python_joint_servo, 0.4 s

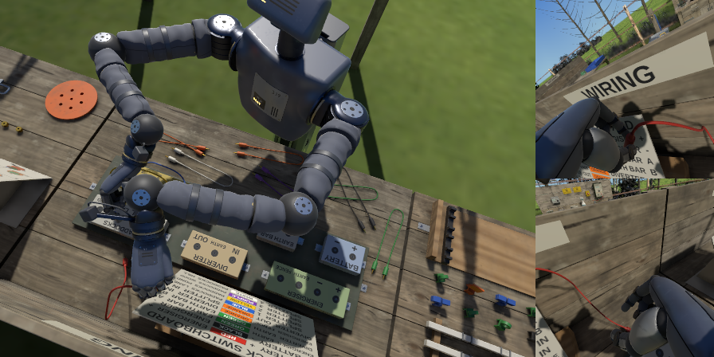R joints 94 34 -86 108 45 -72 126, 623 -34 288, 36 58 -74, 86 -52 1, 17, tips 15 25 124, 15 69 125, 6 44 74, -10 40 66, -22 39 59. L joints 100 15 -83 69 41 -106 93, 699 150 335, 24 14 -96, -61 -74 -27, 3, tips 15 -34 124, 16 -59 126, 6 -45 63, -10 -43 56, -22 -42 51. Torso joints 731. Base. Camera 640 349 1081, -38 -21 -90, -64 76 9
right.servo_j([1.637, 0.596, -1.499, 1.881, 0.784, -1.253, 2.199])
right.gripper.move(0.017)
right.move_thumb(0.015, 0.025, 0.124)
right.move_index(0.015, 0.069, 0.125)
right.move_middle(0.006, 0.044, 0.074)
right.move_ring(-0.010, 0.040, 0.066)
right.move_little(-0.022, 0.039, 0.059)
left.servo_j([1.737, 0.263, -1.449, 1.212, 0.717, -1.844, 1.626])
left.gripper.move(0.003)
left.move_thumb(0.015, -0.034, 0.124)
left.move_index(0.016, -0.059, 0.126)
left.move_middle(0.006, -0.045, 0.063)
left.move_ring(-0.010, -0.043, 0.056)
left.move_little(-0.022, -0.042, 0.051)
torso.move(0.731)
base.move(0.000, 0.000, 0.000)

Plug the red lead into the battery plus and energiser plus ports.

right.servo_j([1.609, 0.616, -1.504, 1.832, 0.764, -1.211, 2.175])
right.move_little(-0.021, 0.039, 0.060)
left.servo_j([1.731, 0.234, -1.412, 1.223, 0.694, -1.814, 1.692])
left.gripper.move(0.000)
left.move_thumb(0.017, -0.046, 0.121)
left.move_index(0.018, -0.047, 0.122)
left.move_ring(-0.010, -0.042, 0.056)
left.move_little(-0.021, -0.041, 0.051)
base.move(0.000, 0.000, 0.001)
